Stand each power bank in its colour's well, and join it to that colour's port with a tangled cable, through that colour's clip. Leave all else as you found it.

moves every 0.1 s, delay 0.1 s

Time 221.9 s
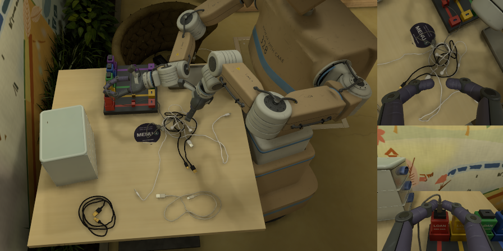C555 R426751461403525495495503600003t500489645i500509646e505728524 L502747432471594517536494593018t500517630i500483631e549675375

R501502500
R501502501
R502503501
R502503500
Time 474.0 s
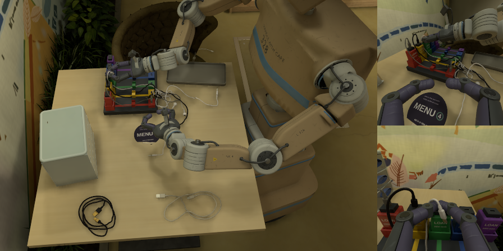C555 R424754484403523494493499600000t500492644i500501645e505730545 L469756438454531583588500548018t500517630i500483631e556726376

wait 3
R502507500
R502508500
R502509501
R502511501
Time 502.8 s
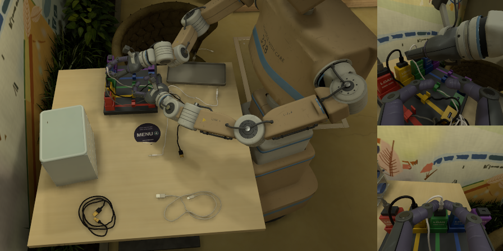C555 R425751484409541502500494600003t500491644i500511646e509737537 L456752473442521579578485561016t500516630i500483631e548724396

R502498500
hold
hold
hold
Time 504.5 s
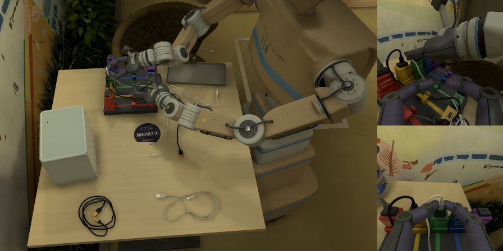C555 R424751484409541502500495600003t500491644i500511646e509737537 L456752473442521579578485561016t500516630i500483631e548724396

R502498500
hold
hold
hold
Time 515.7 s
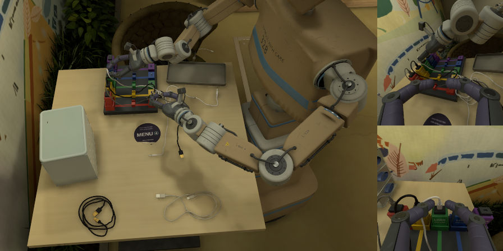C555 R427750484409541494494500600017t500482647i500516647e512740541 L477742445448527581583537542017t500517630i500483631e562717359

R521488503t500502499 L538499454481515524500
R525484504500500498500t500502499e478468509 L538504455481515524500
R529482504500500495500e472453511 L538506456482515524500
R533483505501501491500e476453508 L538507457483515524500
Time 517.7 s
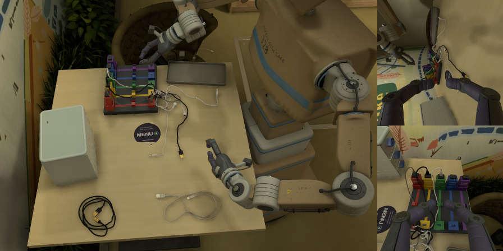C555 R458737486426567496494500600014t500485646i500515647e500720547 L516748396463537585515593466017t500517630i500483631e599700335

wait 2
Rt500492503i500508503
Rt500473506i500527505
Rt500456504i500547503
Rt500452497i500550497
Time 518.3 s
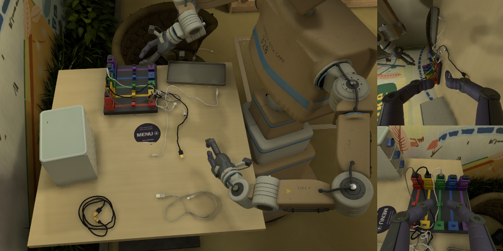C555 R458737486426567496494500600032t500475650i500523650e500720547 L516748396463537585515593466017t500517630i500483631e599701335

Rt500467494i500535494
hold
Rt500494498
hold
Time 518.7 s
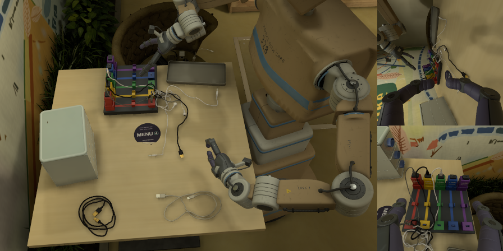C555 R458737486426567496494500600124t500429647i500570648e500720547 L516748396463537585515593466017t500517630i500483631e599701335

hold
Rt500506500i500491500
Rt500511502i500476502
Rt500529506i500457502
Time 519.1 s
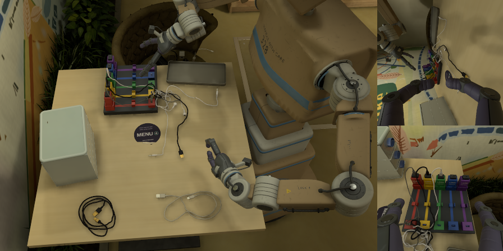C555 R458737486426567496494500600126t500427646i500571647e500720547 L516748396463537585515593466017t500517630i500483631e599701335

Rt500535505i500456499
Rt500530502
Rt500519499
Rt500513496
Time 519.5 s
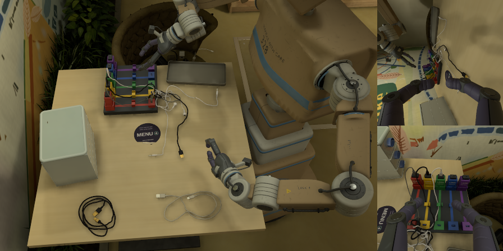C555 R458737486426567496494500600046t500463652i500525648e500720547 L516748396463537585515593466017t500517630i500483631e599701335

Rt500512495
Rt500509496
hold
hold
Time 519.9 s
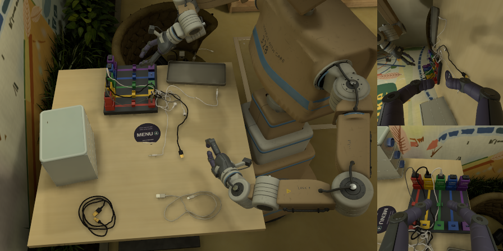C555 R458737486426567496494500600025t500478647i500520647e500720547 L516748396463537585515593466017t500517630i500483631e599701335

hold
hold
R500499502
hold
hold
R501499501
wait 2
R499497499501498502500
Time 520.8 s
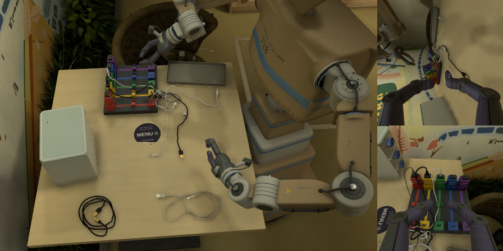C555 R458737486426567496494500600023t500480646i500520647e500720548 L516748396463537585515593466017t500517630i500483631e599701335

R495492495504495506500
R489485490509490511500
R484478482515484517500
R481471473521478522500
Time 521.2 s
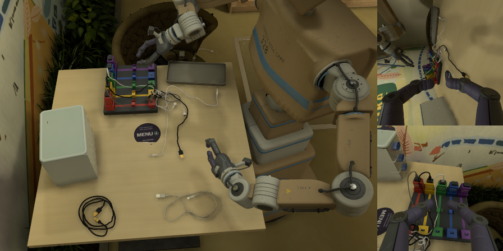C555 R456735485422563495489494599023t500480646i500520647e499719547 L516748396463537585515593466017t500517630i500483631e599701335

R483467463527473527500
R487465451532469531500
R495466439537465535500
R506472429541462537500
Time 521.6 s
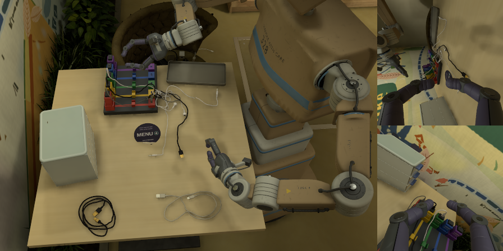C555 R446720467408533480464444575023t500480646i500520647e497714543 L516748396463537585515593466017t500517630i500483631e599701335

R517481421546459540500
R529494418549458543500e498487481
R539509421550456545500e499486479
R546523430549455545500e499483479
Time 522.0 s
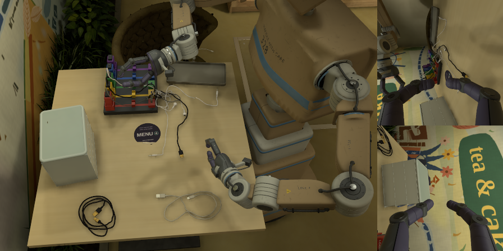C555 R451711432420509441489401500023t500480646i500520647e495708534 L516748396463537585515593466017t500517630i500483631e599700335

R549535443547455545500e500481478
R548544461543455542500e501479479
R545548478539455538500e502478480
R539548494535458532500e504480480
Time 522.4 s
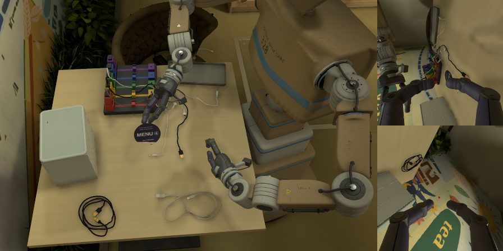C555 R471726405461524411564438455023t500480646i500520647e495700525 L516748396463537585515593466017t500517630i500483631e599700335

R532543506530461526500e505481481
R526536514525465520500e505483482
R520529518521469516500e505486482
R514519518516476511500e505489485
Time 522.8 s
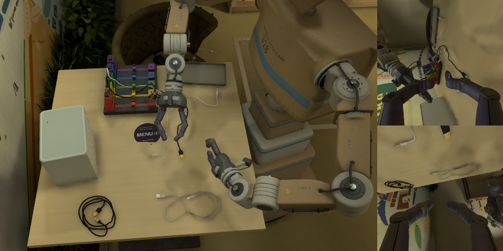C555 R487747406497557418599488488023t500480646i500520647e497692517 L516749396463537585515593466017t500517630i500483631e599700335

R511512517512480508500
R507508514508487504500
R504503508505493502500
R503500504502497501500
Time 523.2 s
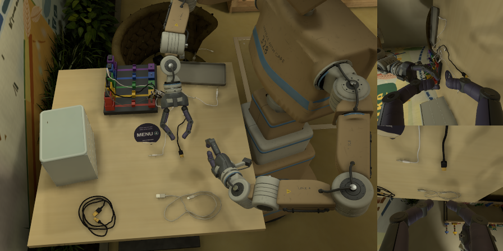C555 R492754412512572431599500517023t500480646i500520647e498688514 L516748396463537585515593466017t500517630i500483631e599700335

hold
hold
hold
R500507501t500488495i500513487
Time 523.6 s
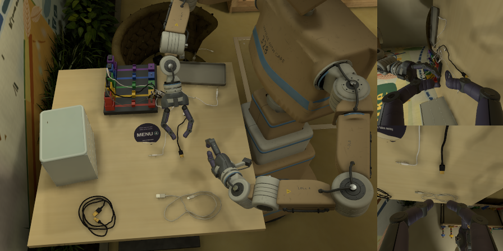C555 R492754413513573433598500519023t500480646i500520647e498687513 L516748396463537585515593466017t500517630i500483631e599701335

R500516501t500489489i500512484
R501527501t500490485i500510487
R501534501t500498489i500499494
R500530502t500502494i500491498
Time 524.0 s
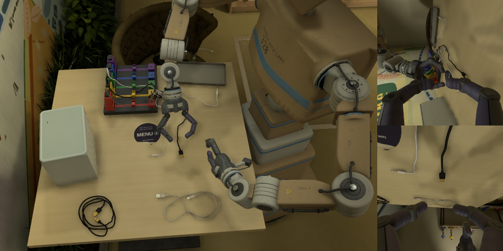C555 R492762413513573433598500520042t500470636i500529632e498692512 L516748396463537585515593466017t500517630i500483631e599700335

R501520502i500487499
R501510502t500502499i500488500
Rt500505499i500495500
R501499501t500514500i500496500
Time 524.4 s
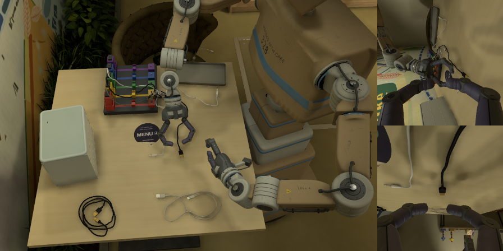C555 R492772413513573433598500519028t500472630i500517631e499698511 L516748396463537585515593466017t500517630i500483631e599700335

Rt500508497i500491495
Rt500503500i500498500
Rt500501500
Rt500502501
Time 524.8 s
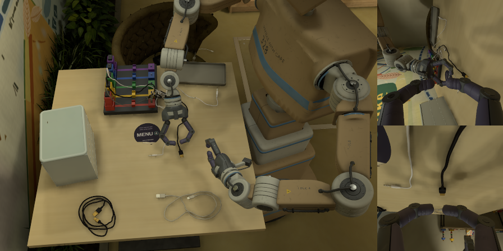C555 R492772413513573433598500519013t500482629i500511628e499698510 L516748396463537585515593466017t500517630i500483631e599700335

Rt500504501
R501500502t500505497i500490495
R502505502502499501500t500502499i500497498
R502511503504497501500t500507496i500489494
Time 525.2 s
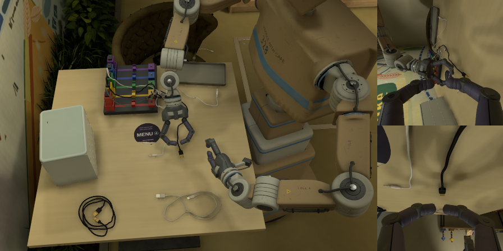C555 R492772413513574434598500519007t500486629i500509629e499699510 L516748396463537585515593466017t500517630i500483631e599701335

R502514503504496501500t500501502i500504503
R502515503503497501500i500505503
R502513502502498501500
R501510502
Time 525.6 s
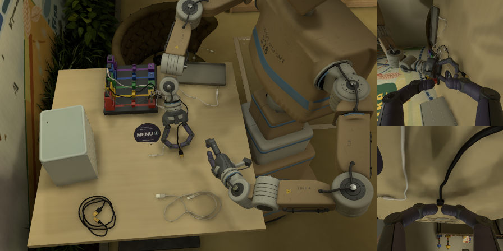C555 R493779414516577438597500524006t500488630i500511630e501701506 L516748396463537585515593466017t500517630i500483631e599701335

R501506501
R500502501
hold
R501500502t500499500
hold
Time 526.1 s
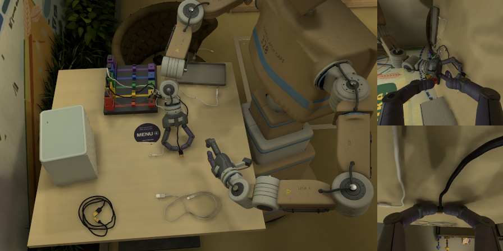C555 R493782414516577439597500525008t500488630i500512630e503703505 L516748396463537585515593466017t500517630i500483631e599700335

hold
Rt500504501i500496501
hold
Ri500495500
Rt500504500i500495500
Rt500502498i500495497
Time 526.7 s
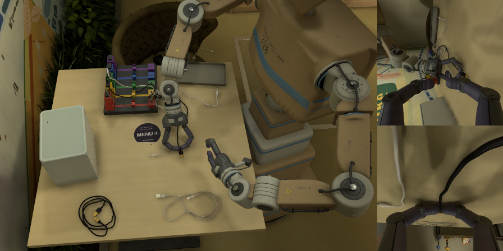C555 R493782414515577439597500525001t500491630i500509631e502703505 L516748396463537585515593466017t500517630i500483631e599701335

Rt500511492i500482487
Rt500512491i500480486
Rt500511493i500482488
hold
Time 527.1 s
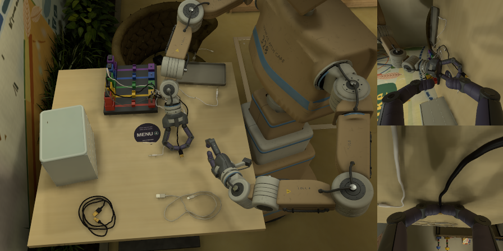C555 R493782414516578439597500525000t500492629i500508630e503703505 L516748396463537585515593466017t500517630i500483631e599701335

Rt500511492i500481487
Rt500512492i500480486
hold
Rt500513491i500479485
hold
Rt500514490i500478483
Lt500502500i500497500
Ri500476482
Rt500515489 Li500498500
Ri500475481
R501498501
R501497501t500516488i500474480
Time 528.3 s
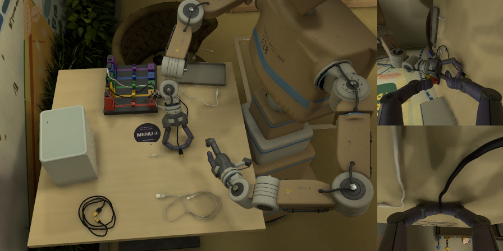C555 R493782414516578439597500525000t500492629i500508630e503703505 L516748396463537585515593466022t500519630i500481631e599701335

R501492501t500517487i500473478
R501485502t500516489i500476481
R501479504t500512492i500480486 L500499504500501500500
R503474508498500499500t500511493i500482488 L497501510501502501500
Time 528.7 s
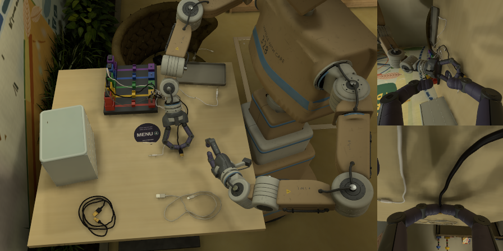C555 R493779414515578439597500525000t500492630i500508631e502701506 L516748396463537585515593466022t500519630i500481631e599701335

R505473514496500499500 L493503519502503501500
R507477524494500498500t500512491i500480485 L489505530503505501500
R509481532492500497500t500515489i500477482 L487507538504506502500
R511484537491500497500t500517487i500474479 L485508543505507502500
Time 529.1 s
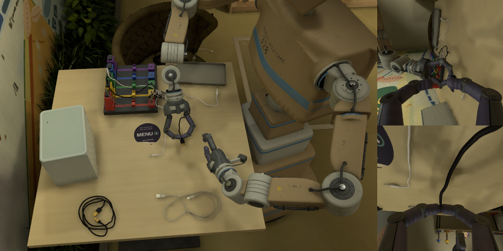C555 R495769420516574435597500524000t500492630i500508631e497695517 L513750404467534588513594468022t500519630i500481631e592703337

R513486539490499497500t500519485i500471475e492503551 L485509545505507502500
R513488537490499496500t500521483i500469472 L487510542503505502500e467515519
R510490531492500497500t500521482i500468470 L490508534502503501500e476510516
R507492522494500498500t500522481i500467469 L494505525
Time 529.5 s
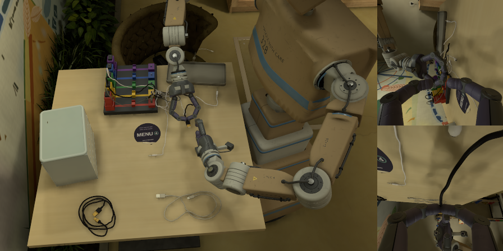C555 R500762435518563425597500524000t500493630i500508631e494696540 L507755422476527593507596474022t500519630i500481631e579711344

R505495513496499498500i500467468 L497503515
Ri500467469 L499500506
Rt500519485i500470475
R501499500t500516488i500474480
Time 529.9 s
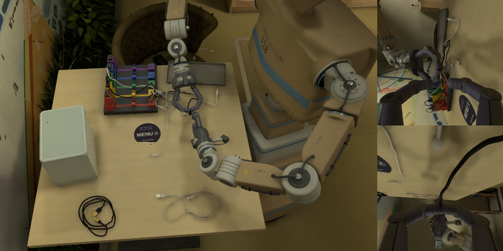C555 R502760441520558421597499524000t500493630i500508631e495698549 L505757430477526594507596474022t500519630i500481631e574713348

Rt500513491i500479485
Rt500512491i500481486
hold
L502498500
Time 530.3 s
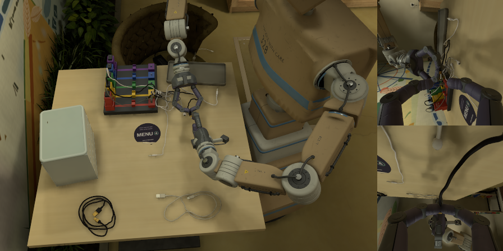C555 R502760441520558421597499524000t500493631i500508632e495698549 L505757430476526594507596474022t500519630i500481631e574713348

hold
L501498500
hold
hold
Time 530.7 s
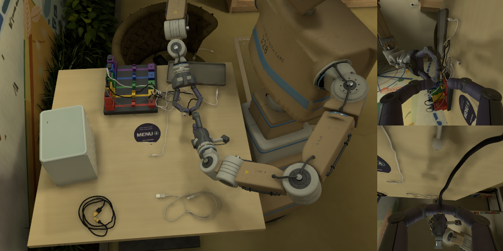C555 R502760441520558421597499524000t500492630i500508632e495698549 L505756429476526593507596474022t500519630i500481631e575713347

R502497497 L501498501500501501500t500499500
R504495493501500501500t500513491i500479485 L501498501500501502500i500501500
R505494490
R505494487
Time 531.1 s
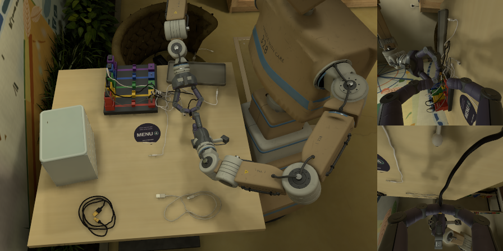C555 R503760440520559422597500524000t500492631i500508632e494697547 L505756429477526594505597474021t500519630i500481631e575713347

R505494486501500500500 Li500501500
R504495487
R504495490
R503496494
